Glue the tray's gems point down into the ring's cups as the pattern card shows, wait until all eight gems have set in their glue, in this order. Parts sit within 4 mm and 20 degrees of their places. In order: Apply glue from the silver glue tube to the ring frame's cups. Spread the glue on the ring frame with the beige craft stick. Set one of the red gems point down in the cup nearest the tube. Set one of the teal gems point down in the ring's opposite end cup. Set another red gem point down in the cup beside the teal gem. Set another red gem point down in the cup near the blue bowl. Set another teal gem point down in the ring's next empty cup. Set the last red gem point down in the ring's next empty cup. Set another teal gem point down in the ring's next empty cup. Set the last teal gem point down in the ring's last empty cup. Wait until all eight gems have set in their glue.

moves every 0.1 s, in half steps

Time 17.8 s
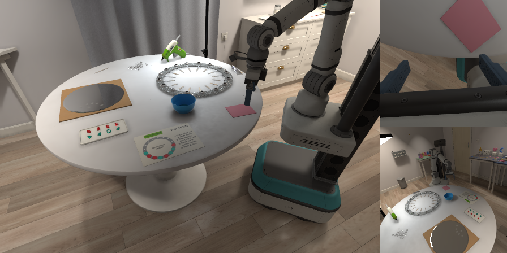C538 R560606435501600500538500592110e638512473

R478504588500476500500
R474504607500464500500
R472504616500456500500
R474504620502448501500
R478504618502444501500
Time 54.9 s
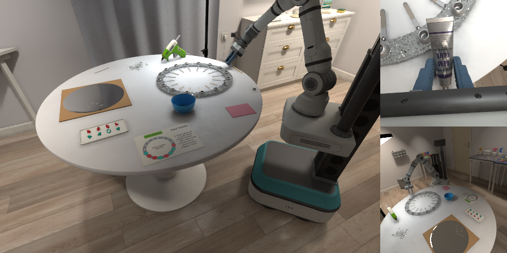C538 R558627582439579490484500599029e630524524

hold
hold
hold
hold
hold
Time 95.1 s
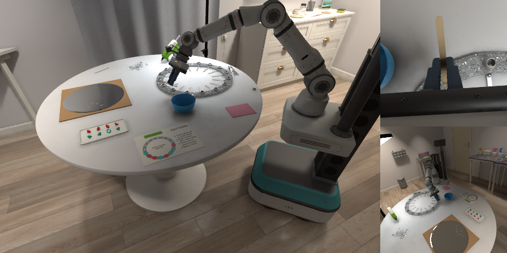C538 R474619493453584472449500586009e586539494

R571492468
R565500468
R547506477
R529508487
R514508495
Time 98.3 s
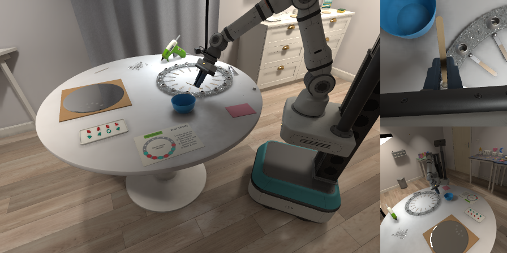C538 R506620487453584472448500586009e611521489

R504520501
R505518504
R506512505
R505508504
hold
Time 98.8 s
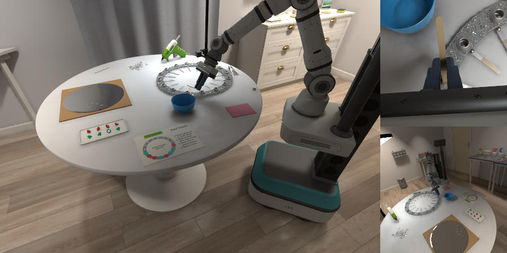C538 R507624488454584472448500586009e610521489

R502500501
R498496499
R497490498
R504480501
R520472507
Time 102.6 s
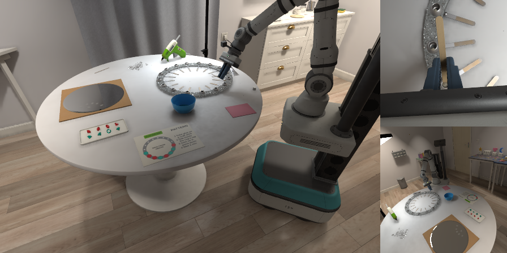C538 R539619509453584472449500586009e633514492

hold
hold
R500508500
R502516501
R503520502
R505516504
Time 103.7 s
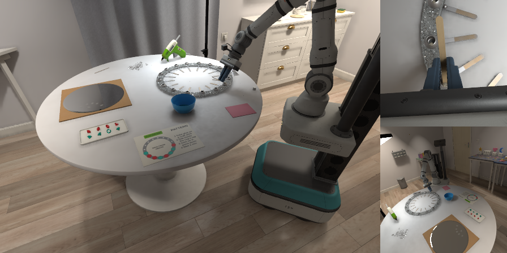C538 R540624510453584472449500586009e631514493

R500498500
R497496498
R495490496
R499480504
R506472519
R515474543
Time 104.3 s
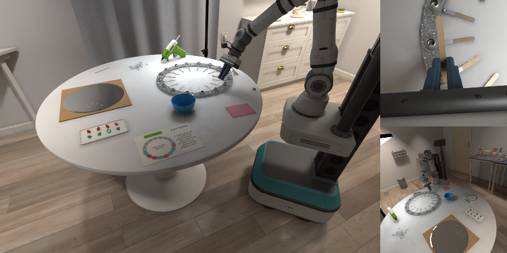C538 R540621511453584472449500586009e632514493

R522482561
R526492569
R524500562
R516506546
R509508529
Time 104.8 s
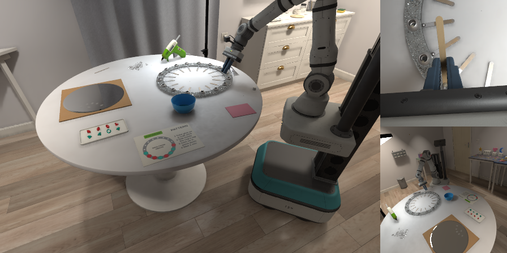C538 R545618526453584472449500586009e633514497

R505508514
hold
hold
hold
R503506500
R506514499
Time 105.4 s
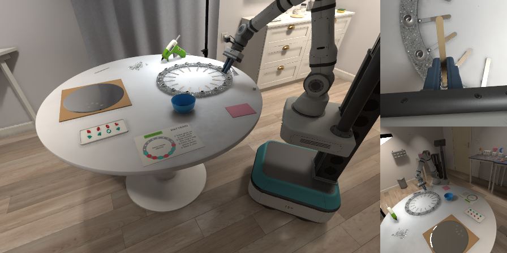C538 R546619528453584472449500586009e632515498

R507518500
R506518502
R505514504
R505508504
hold
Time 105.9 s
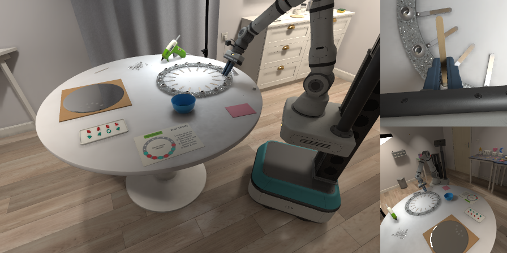C538 R548623528453584472449500586009e631515499

hold
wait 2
R498496499
R496492499
R495480506
R497472520
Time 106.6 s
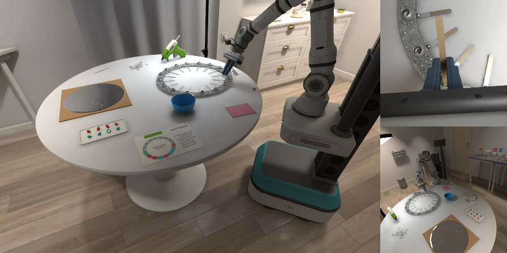C538 R547622528453584472449500586009e632515499

R499472549
R498482570
R498494580
R498500573
R498506553
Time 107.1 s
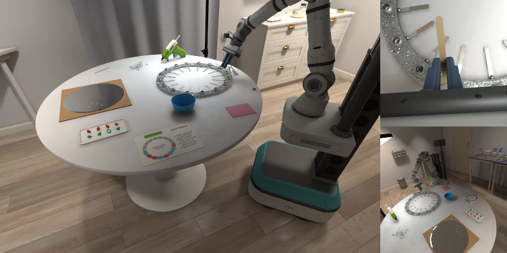C538 R547618544453584472448500586009e629517506

R498508533
R499506514
hold
hold
hold
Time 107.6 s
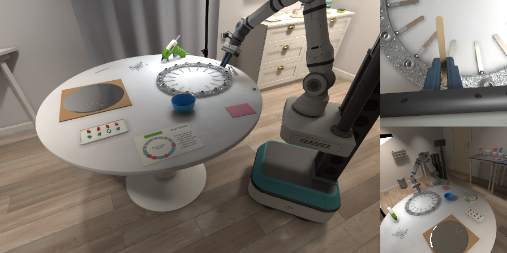C538 R546619549453584472449500586009e628518509

R500508500
R500516500
R503520502
R505516504
R508512503
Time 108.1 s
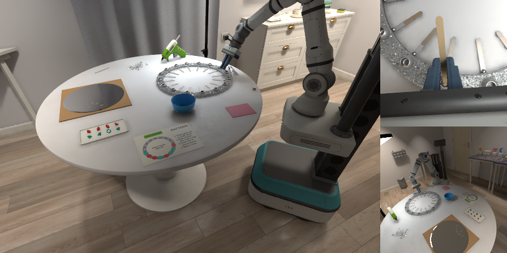C538 R547623549453584472449500586009e627519510

R506508502
R503504502
hold
hold
R500498500
R497496498
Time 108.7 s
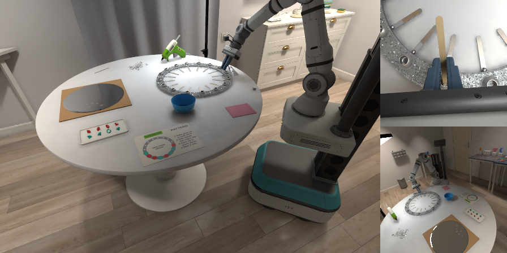C538 R548624549453584472449500586009e626519511

R495490496
R494484495
R494480495
R494482495
R495484496
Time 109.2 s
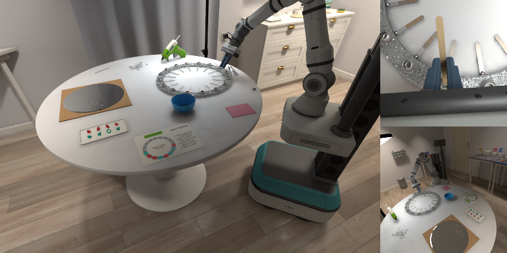C538 R546620548453584472449500586009e627519509

hold
hold
R500500500
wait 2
R502484504
R507470508504494498500
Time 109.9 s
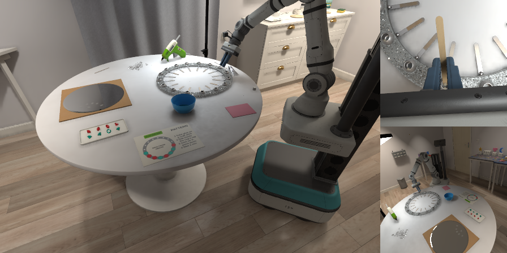C538 R546618548453584472449500586009e628518508

R517458515514482498500
R523458522525466496500
R536468532536450494500
R545484540540438492500
R550502547540432490500
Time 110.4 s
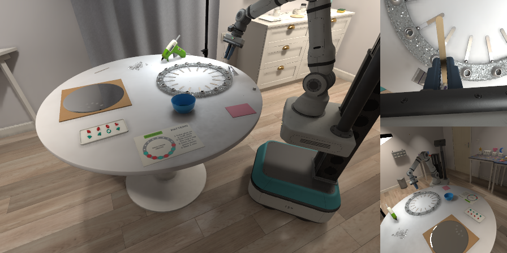C538 R553610555465591479423485563009e631517506

R553514549539428487500
R555530550536426484500
R556540549533426482500
R553556549529426481500
R548564545525428479500
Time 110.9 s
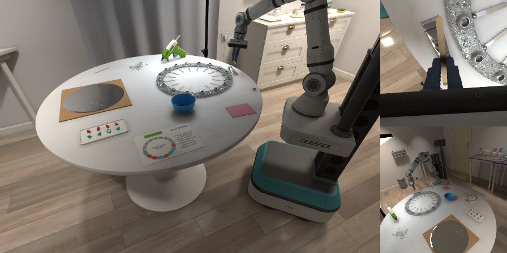C538 R566618567487599492401487499009e629518509

R540570537519438481500
R529566528513452485500
R520554520507470490500
R511542513
R504526505501498498500
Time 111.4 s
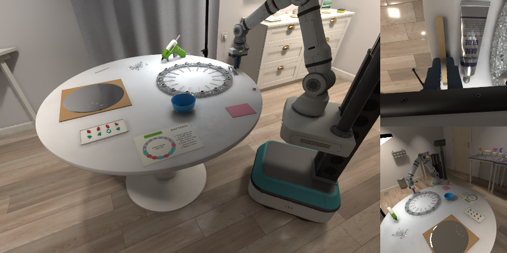C538 R573633574500600499407500462009e624522516

R500512503503500500515
hold
hold
hold
hold
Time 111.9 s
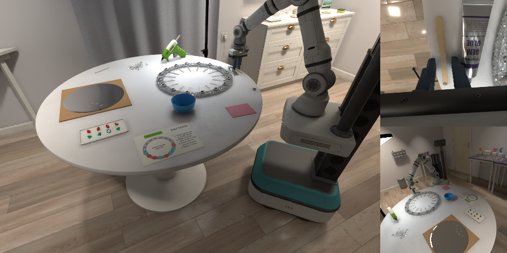C538 R573634574500600500407500462024e624522516

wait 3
R500486500
R500470497
R498448496500504500500
R495436494500510500500
R488432489500532500500
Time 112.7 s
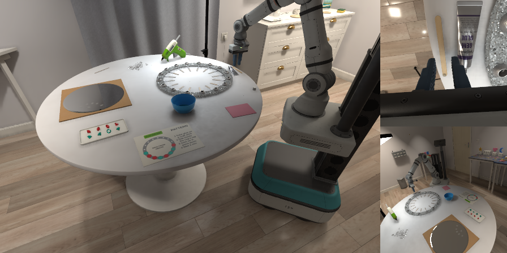C538 R573626574500600500406500465024e626520513

R482436484500552500500
R475446479499568502500
R471454476499572502500
R467466474500566500500
R466474472500556500500
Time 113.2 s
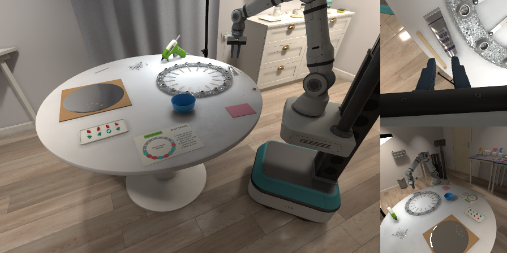C538 R566613568500600500402500517024e628518507

R471482476500542500500
R477486481499528502500
R485492489498514499500
hold
R500500500500500500500
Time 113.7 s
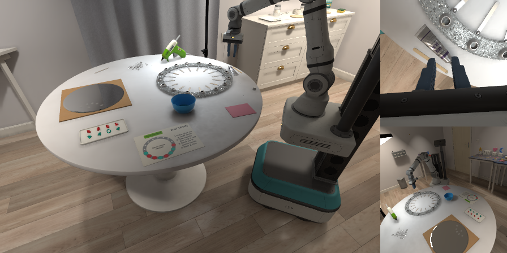C538 R561610565501600500408501539024e626518506

hold
hold
B500500501
B501500505
B501500512
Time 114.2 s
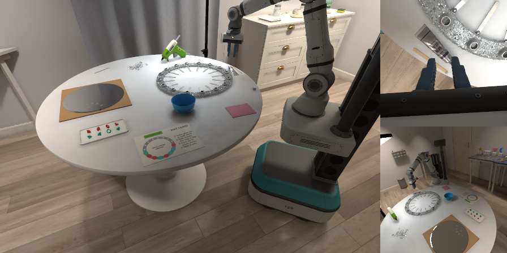C538 R562610565500600500408500539024e626518506

B502500521
B503500530
R498500499 B504501539
B504501547
R500500497 B505502556
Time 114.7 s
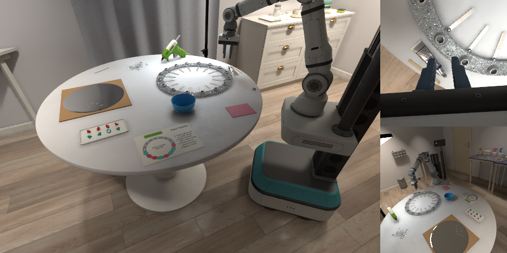C538 R553610556500600500405500531024e623518504

B506502562
R498500499 B507503570
B507503577
B507504583
R500500497 B508506588
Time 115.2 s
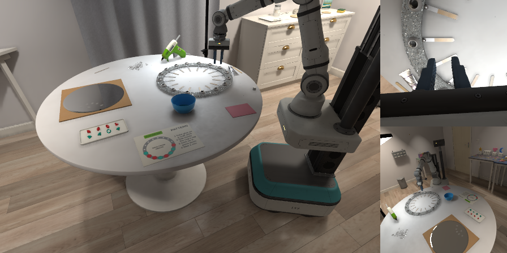C538 R536610535500600500401500512024e616518497

B509507593
B510509597
B509509597
B510512598
B510514596
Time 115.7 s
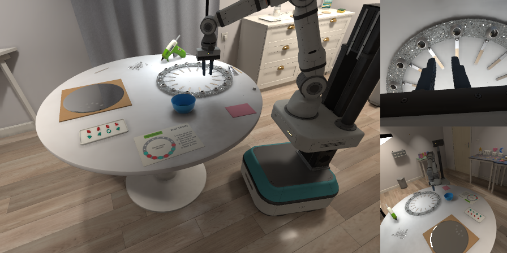C538 R521610500500600500401500486024e607518484

B510515598
B511518597
B509518599
B509521599
R500500497 B510524596
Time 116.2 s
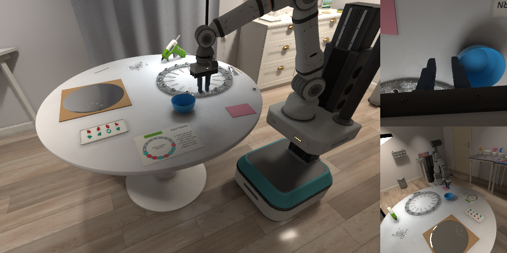C538 R514609455500600500411500455024e600518467

B508524597
B509527596
B510530596
B510531598
B513535593
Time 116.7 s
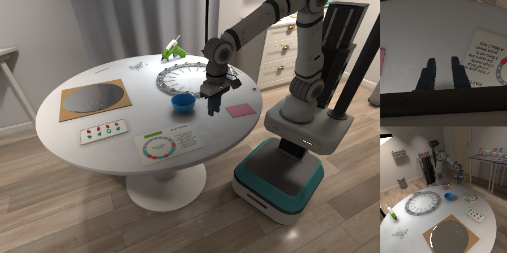C538 R523609408500600500432500427024e600518451

B514536592
B515537589
R501500498 B516540582
B514539580
B515542575
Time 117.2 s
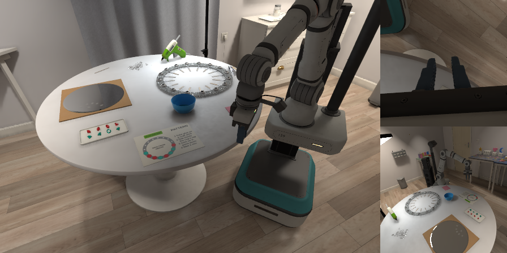C538 R543609372500600500456500410024e604518435

B515543569
B513543567
B512545559
R500500500 B510545554
B510547546
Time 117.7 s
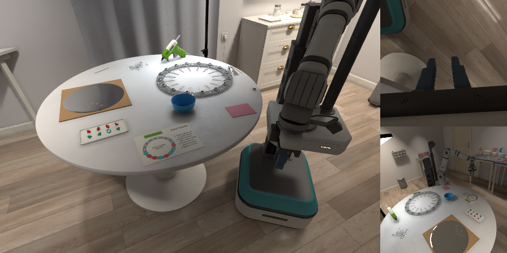C538 R564609347500600500477500403024e610518422

B509548538
B507548532
R499500502 B505549525
B504550518
B502551512
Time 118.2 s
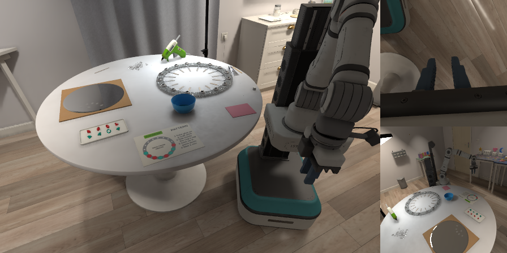C538 R577610335500600500489500401024e614518415

B501551505
R497500500
B501552498
R499500502 B505552492
B511551480
